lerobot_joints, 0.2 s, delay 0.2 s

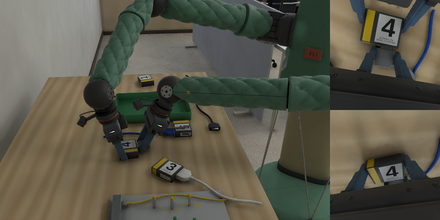R joints -65 134 42 76 129 -74 -121, 872 -469 17, -18 19 -97, -72 -69 0, 76. L joints 91 -9 -97 70 76 -61 36, 815 -430 19, 32 -34 -88, -73 -68 -1, 39. Torso joints 511. Camera 1557 114 643, -75 -46 -48, -52 85 0
{"right_j1.pos": -64.9, "right_j2.pos": 134.3, "right_j3.pos": 42.4, "right_j4.pos": 75.6, "right_j5.pos": 129.3, "right_j6.pos": -74.4, "right_j7.pos": -120.5, "right_grip.pos": 69, "left_j1.pos": 90.8, "left_j2.pos": -8.6, "left_j3.pos": -96.5, "left_j4.pos": 69.7, "left_j5.pos": 76.1, "left_j6.pos": -60.5, "left_j7.pos": 36.2, "left_grip.pos": 35, "t1.pos": 511.3}

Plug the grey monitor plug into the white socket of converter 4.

{"right_j1.pos": -65.0, "right_j2.pos": 134.3, "right_j3.pos": 42.4, "right_j4.pos": 75.8, "right_j5.pos": 130.0, "right_j6.pos": -74.9, "right_j7.pos": -119.7, "right_grip.pos": 56, "left_j1.pos": 90.3, "left_j2.pos": -9.1, "left_j3.pos": -96.4, "left_j4.pos": 68.6, "left_j5.pos": 75.5, "left_j6.pos": -59.5, "left_j7.pos": 35.8, "left_grip.pos": 24, "t1.pos": 511.3}
